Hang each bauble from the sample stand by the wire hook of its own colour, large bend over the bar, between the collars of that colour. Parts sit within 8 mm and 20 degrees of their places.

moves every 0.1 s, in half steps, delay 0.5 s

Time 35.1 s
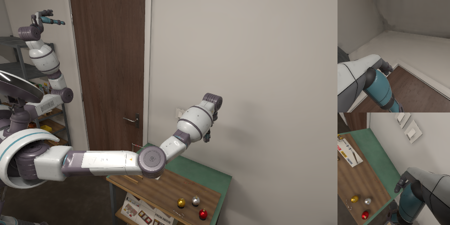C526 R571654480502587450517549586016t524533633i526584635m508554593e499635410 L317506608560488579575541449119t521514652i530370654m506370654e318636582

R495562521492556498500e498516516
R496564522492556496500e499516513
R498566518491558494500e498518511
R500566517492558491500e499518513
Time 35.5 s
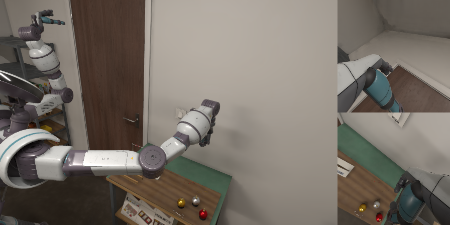C526 R568667485477583449548555568016t524533633i526584635m508554593e499638414 L317506608560488579575541449119t521514652i530370654m506370654e318636582

R501564516491558489500e497516514
R502566513492558488500e499516513
R502566511491558487500e496522512
R506564508492556484500e498518511
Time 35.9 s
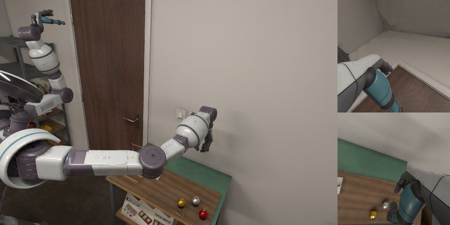C526 R566680489458581458572558539016t524533633i526584635m508554593e498642418 L317506608560488579575541449119t521514652i530370654m506370654e318636582

R504564507492554484500e498514511
R507562503491554482500e496518512
R508560502492552481500e496520512
R509560499491550480500e496518512
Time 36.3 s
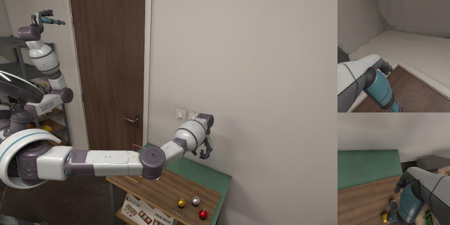C526 R565693493449581471584554506016t524533633i526584635m508554593e498644420 L317506608560488579575541449119t521514652i530370654m506370654e318636582

R511556498493548478500e496516512
R509554496493546478500e496516512
R510550493494544477500e497518509
R509548492494542477500e497516509
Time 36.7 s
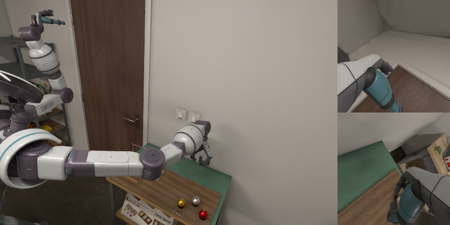C526 R567708495451586488583542463016t524533633i526584635m508554593e497649424 L317506608560488579575541449119t521514652i530370654m506370654e318636582

R509542489494540477500e497514509
R508542487493538478500e496514512
R507538488493534478500e497514509
R508534490495532479500e497512509
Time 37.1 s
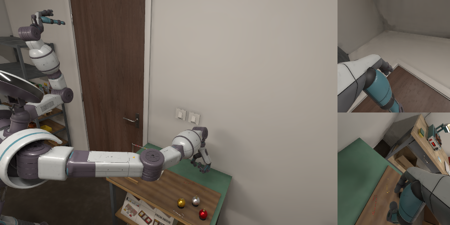C526 R569720494462592498570528434016t524533633i526584635m508554593e496653426 L317506608560488579575541449119t521514652i530370654m506370654e318636582

R508530490495530479500e494512509
R507526488497526481500e496510505
R504526488496524483500e497510507
R505522487496522483500
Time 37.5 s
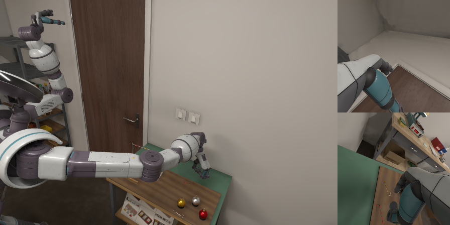C526 R572728492475597503554516417016t524533633i526584635m508554593e496655428 L317506608560488579575541449119t521514652i530370654m506370654e318636582

R505518489497518485500
R503516491497516488500
R502514492498514489500
R501510494499510491500
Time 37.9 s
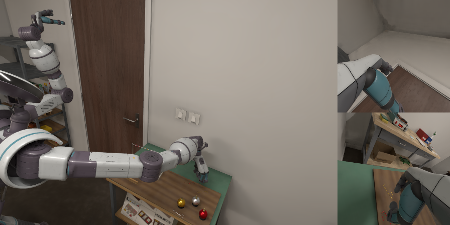C526 R574736490493600503534506406016t524533633i526584635m508554593e495658430 L317506608560488579575541449119t521514652i530370654m506370654e318636582

R502508496500508493500
R501506497499506496500
R501504497498504497500e499496506
hold
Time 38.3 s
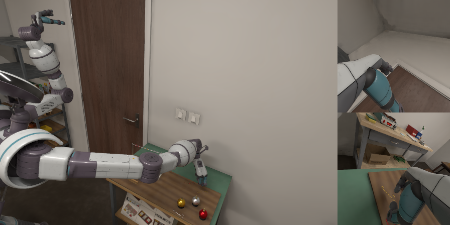C526 R575740487503600501521500402016t524533633i526584635m508554593e494660431 L317506608560488579575541449119t521514652i530370654m506370654e318636582

R501500502500500500500
hold
hold
R496514486
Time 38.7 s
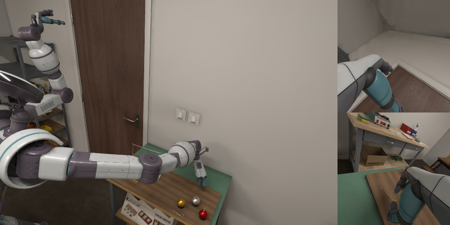C526 R576741486507600501516499401016t524533633i526584635m508554593e494661431 L317506608560488579575541449119t521514652i530370654m506370654e318636582

R491530472
R490542463
R492540467
R493536478
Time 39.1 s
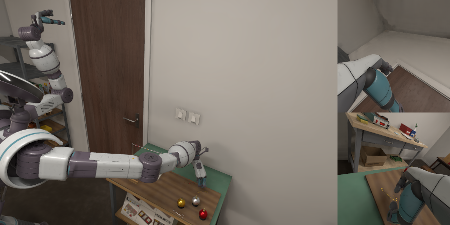C526 R576741486508600500516499401016t524533633i526584635m508554593e494661431 L317506608560488579575541449119t521514652i530370654m506370654e318636582

R496528491
R499514498
hold
R500500500500498500500
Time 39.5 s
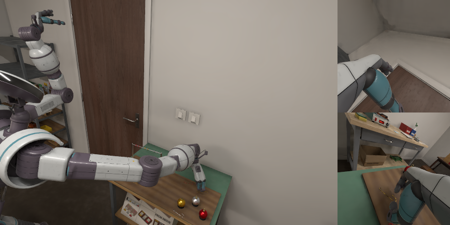C526 R574747481508600500516499401016t524533633i526584635m508554593e495664424 L317506608560488579575541449119t521514652i530370654m506370654e318636582

hold
hold
hold
hold
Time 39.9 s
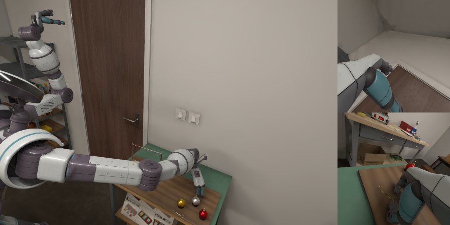C526 R574752479508600500516499401016t524533633i526584635m508554593e494665424 L317506608560488579575541449119t521514652i530370654m506370654e318636582

R500502500
R500506500
R500508500
R500512500
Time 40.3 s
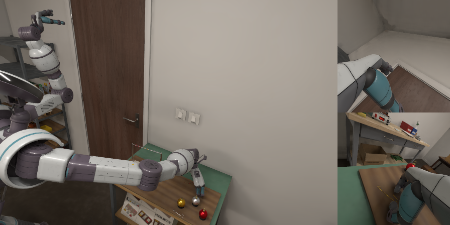C526 R574752479508600500517499401016t524533633i526584635m508554593e494665423 L317506608560488579575541449119t521514652i530370654m506370654e318636582

R500514500
Rt500499501
R502512499
Rt499498501i499500501
Ri499500502
Rt499498502
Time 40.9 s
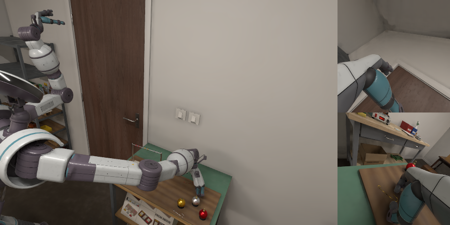C526 R574753479508600500517499401015t524534632i526584634m508554593e494666424 L317506608560488579576541449119t521514652i530370654m506370654e318636582

hold
Rt500502501i500498501
Rt500504501i500496501
R500512500
Rt500504501i501496501
Ri501496500
Ri501495500
Rt500502500i500496500
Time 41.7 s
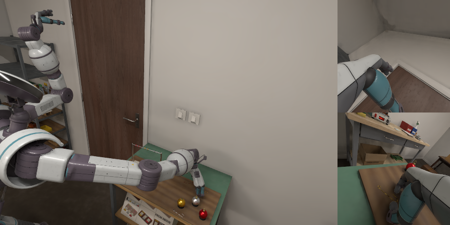C526 R574753479508600500516499401015t524533633i526582635m508554593e494666424 L317506608560488579576541449119t521514652i530370654m506370654e318636582

R502510499t500502501i500496501
Rt500503501i500496501
Rt500503501i500496501
R500512500t500504501i501496501
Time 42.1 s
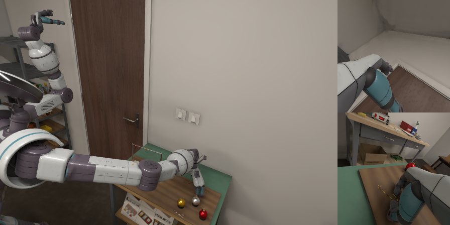C526 R573753479508600500516499401008t524537633i527577635m508554593e494666424 L317506608560488579576541449119t521514652i530370654m506370654e318636582

Rt500504501i501496501
Rt500499500i499500500
Rt500501499i500498499m500500498
Ri500498498m500499496
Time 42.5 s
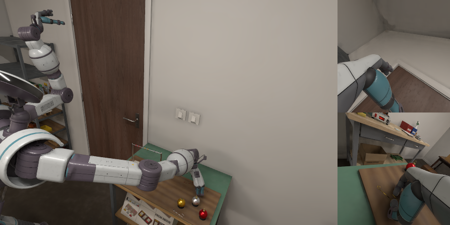C526 R574753479508600500516499401002t524540633i527571635m508554593e494666424 L317506608560488579575541449119t521514652i530370654m506370654e318636582

hold
Rm500500496
R501510502i500498500m500500496
hold
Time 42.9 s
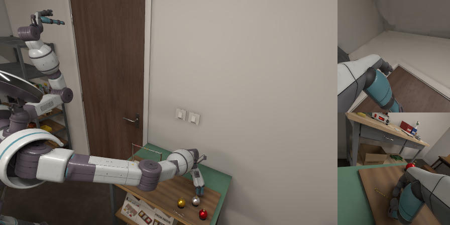C526 R574753479508600500516499401000t524542633i527570635m508554593e494666424 L317506608560488579576541449119t521514652i530370654m506370654e318636582

Rm500500496
hold
hold
R501484502m500501498
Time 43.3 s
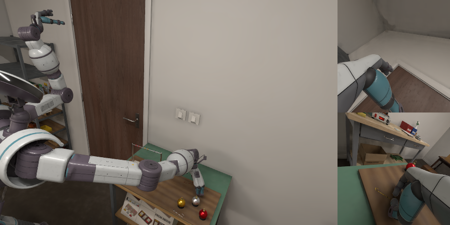C526 R574753479508600500516499401000t524542632i527570634m509554589e494666424 L317506608560488579576541449119t521514652i530370654m506370654e318636582

R501460502
R503430501
R499414498
R499402498e511456481
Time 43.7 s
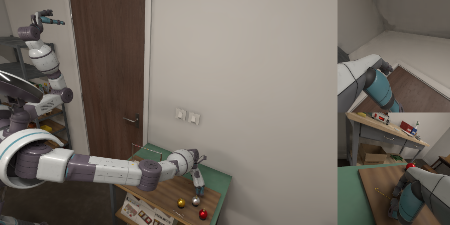C526 R574753479508600500516499401000t524542632i527570634m509554584e494666424 L317506608560488579576541449119t521514652i530370654m506370654e318636582

R499408498e509456484
R500426500
R502448499
R501474502
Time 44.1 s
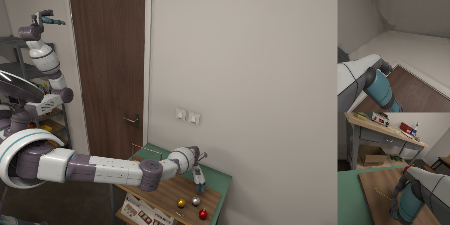C526 R574745479508600500517499401000t524541633i527569635m509555582e495663421 L318506608560488579575541449119t521514652i530370654m506370654e318636582

hold
hold
hold
hold
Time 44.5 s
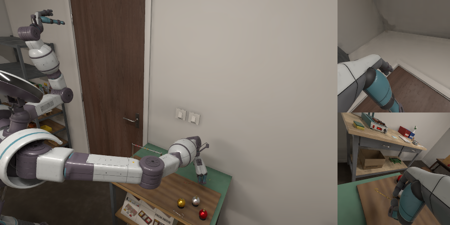C526 R574725479508600500517499401000t524541633i527569635m509555582e497653416 L317506608560488579576541449119t521514652i530370654m506370654e318636582

hold
hold
R502502499
hold
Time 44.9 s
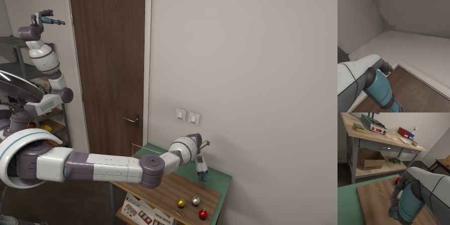C526 R574723479508600500517499401000t524541633i527569635m509555582e497653417 L317506608560488579575541449119t521514652i530370654m506370654e318636582

R500502500
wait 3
R499502498
R497504499500498500500
R496506501501494502500
R492506503501492502500
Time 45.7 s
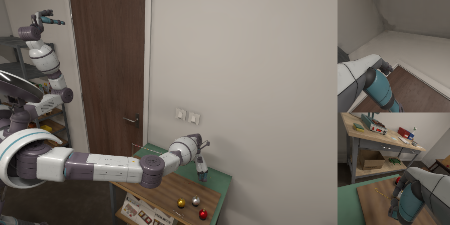C526 R574723479508600500517499401000t524541633i527569635m509555582e497653417 L317506608560488579575541449119t521514652i530370654m506370654e318636582

R491508504501488502500
R489512502501486502500
R487514502501484502500
R485514503502480503500e500514471
R481516503502476503500e499516467
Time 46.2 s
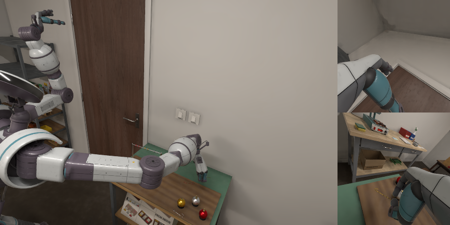C526 R573724479507600501519499402000t524541633i527569635m509555582e497653416 L317506608560488579575541449119t521514652i530370654m506370654e318636582

R479518502501472504500e499514462
R475516502501468504500e499512460
R472518502502464506500e498514453
R469514501502460506500e495510446
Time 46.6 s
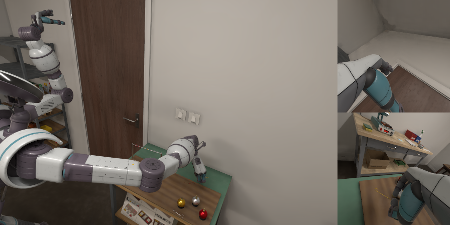C526 R570726480506600502532500405000t524541633i527569635m509555582e498655411 L317506608560488579575541449119t521514652i530370654m506370654e318636582

R468514500502454506500e494510444
R466512499501450509500e491512441
R466510496501448509500e491508436
R469506494500446507500e490506435
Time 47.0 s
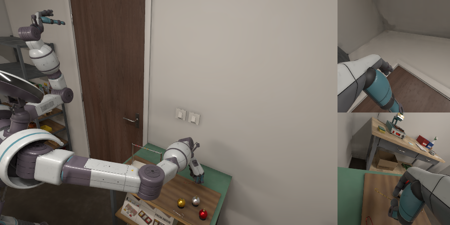C526 R565730480502600504553502415000t524541633i527569635m509555582e497658402 L317506608560488579575541449119t521514652i530370654m506370654e318636582

R470504491500444507500e489506437
R472500490498444508500e486502437
R475496488497444507500e486500440
R478494486497444507500e485496442
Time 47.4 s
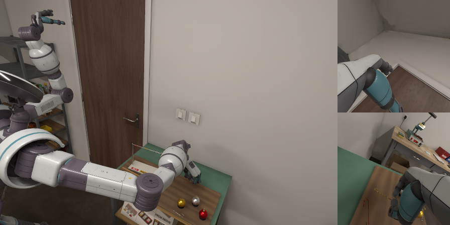C526 R558732480496600503576505435000t524541633i527569635m509555582e496659394 L317506608560488579575541449119t521514652i530370654m506370654e318636582

R479494483497444507500e485492442
R483490482497444507500e486490447
R485490481496444505500e485490450
R488490482496444505500e486486454
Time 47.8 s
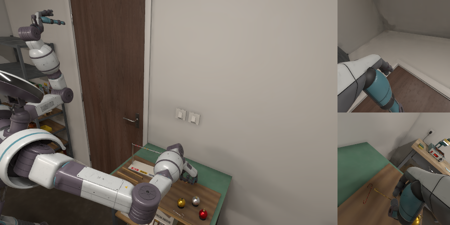C526 R552732479490600499595509470000t524541633i527569635m509555582e494661381 L317506608560488579575541449119t521514652i530370654m506370654e318636582

R489488481495446503500e487484458
R491488480495448503500e488486465
R494488480495448503500e489484466
R495488479495450503500e490486471
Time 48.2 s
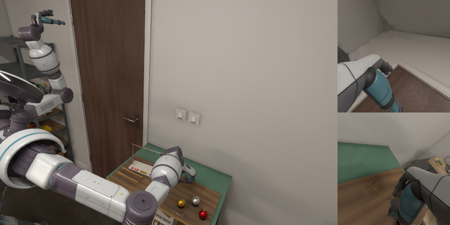C526 R547730474488599490598513515000t524541633i527569635m509555582e491659367 L317506608560488579575541449119t521514652i530370654m506370654e318636582

R498486479495450503500e490482471
R501486480496452501500e492484477
R503486479496454501500e493488483
R502486482496454501500e493488483
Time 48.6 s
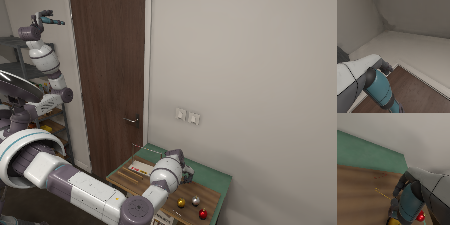C526 R546728471492598482587516547000t524541633i527569635m509555582e489657361 L317506608560488579575541449119t521514652i530370654m506370654e318636582

R504484481494454499500e494486484
R505486482494456499500e496494491
R508484483494458499500e495492489
R508486483496458498500e496494491
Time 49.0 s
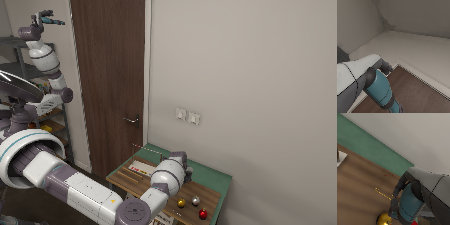C526 R546724466500597476561519577000t524541633i527569635m509555582e486653354 L317506608560488579575541449119t521514652i530370654m506370654e318636582

R507484486496458498500e497502495
R507482486496458498500
R510482486495460496500
R510486486495460496500e500508500
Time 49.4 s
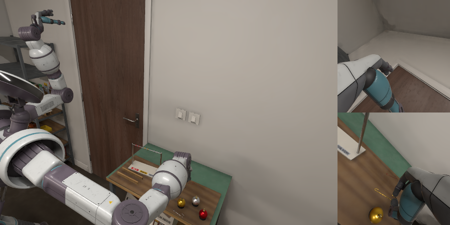C526 R547721462509596474534522592000t524541633i527569635m509555582e485651352 L317506608560488579575541449119t521514652i530370654m506370654e318636582

R511482488496460498500e501518504
R511482488496460498500e502518506
R513478491497462495500e500518507
R509484492497462495500e501522509
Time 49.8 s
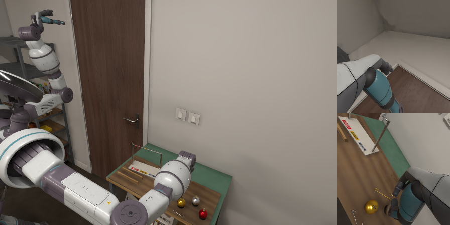C526 R549718460518595476508523597000t524541633i527569635m509555582e485650351 L317506608560488579575541449119t521514652i530370654m506370654e318635582

R510478493497464495500e502522511
R512482492498464497500e504524514
R512478497498466497500t500503500i500497499e503524515
R512478497499466496500e504524517
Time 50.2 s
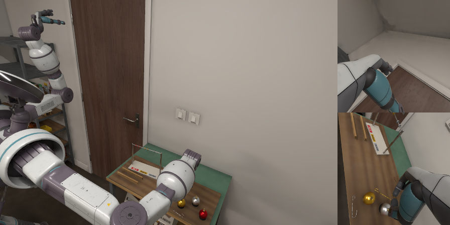C526 R552713457529594481478526594000t524541633i527569635m509555582e485653351 L317506608560488579575541449119t521514652i530370654m506370654e318636582

R509478496499468496500e504522517
R508482497498470497500e505520518
R509478499498472497500e506516520
R507482500498474497500e505520521
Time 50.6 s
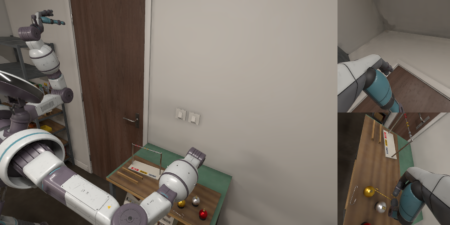C526 R554709457535593488457527586000t524541633i527569635m509555582e485656352 L317506608560488579575541449119t521514652i530370654m506370654e318636582

R507482500499476496500e505516518
R507482500499480496500e506508516
R506486501499482498500e504512517
R504486502499484498500
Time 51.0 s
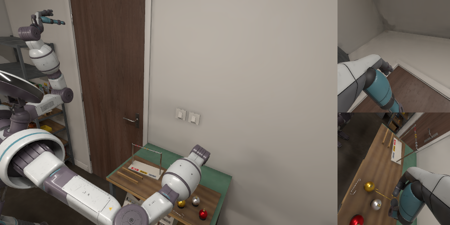C526 R556704456540592498437529572000t524542634i527569635m509555582e486661357 L317506608560488579575541449119t521514652i530370654m506370654e318636582

R503490501501486497500
R503490501501490497500
R503492501500492500500
hold
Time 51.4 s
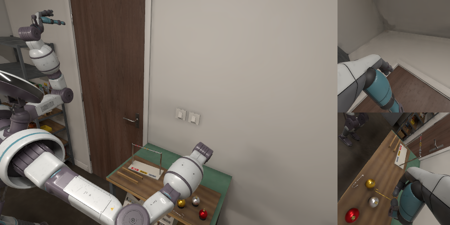C526 R558700457542590505427531561000t524542634i527569635m509555582e487663360 L317506608560488579575541449119t521514652i530370654m506370654e318636582

R500498500499498498500
hold
R500500500500500500500
hold
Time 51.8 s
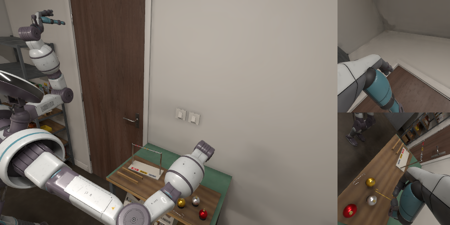C526 R559699457543590508423532556000t524542634i527569635m509555582e487664361 L317506608560488579575541449119t521514652i530370654m506370654e318636582

hold
R509510518
R520524537
R528548553
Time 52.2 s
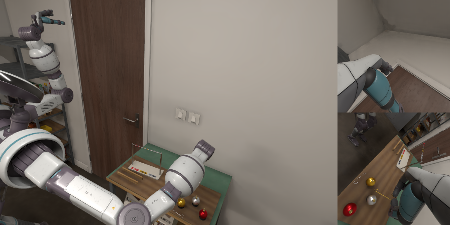C526 R559698457543590509422532554000t524542634i527569635m509555582e488664362 L317506608560488579575541449119t521514652i530370654m506370654e318636582

R528564553t501503498
R515584533
R501594504499500498500
R484586472
